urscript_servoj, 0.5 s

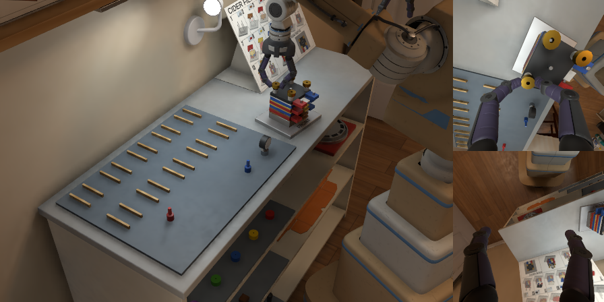R joints 132 10 -115 96 -69 38 84, 387 -134 267, 0 0 -100, 0 100 0, 126, tips 0 -74 146, 0 74 147. L joints 117 22 -131 91 -59 23 -160, 441 252 134, 0 0 -100, -73 -69 0, 18, tips 0 17 146, 0 -18 146. Torso joints 503. Base. Camera -550 1035 871, 67 -41 -62, -53 -85 0
servoj([2.3077, 0.1744, -2.0144, 1.6695, -1.2020, 0.6692, 1.4613]) # right
rq_move(0) # right
set_thumb([0.000, -0.074, 0.146]) # right
set_index([0.000, 0.074, 0.147]) # right
servoj([2.0434, 0.3855, -2.2921, 1.5909, -1.0218, 0.4027, -2.7899]) # left
rq_move(218) # left
set_thumb([0.000, 0.017, 0.146]) # left
set_index([0.000, -0.018, 0.146]) # left
set_torso([0.503])
set_base([0.000, 0.000, 0.0000])

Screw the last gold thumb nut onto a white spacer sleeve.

servoj([2.0418, 0.3868, -2.2878, 1.5849, -1.0280, 0.4066, -2.7718]) # left
rq_move(209) # left
set_thumb([0.000, 0.021, 0.146]) # left
set_index([0.000, -0.021, 0.146]) # left
set_base([0.000, 0.000, -0.0001])
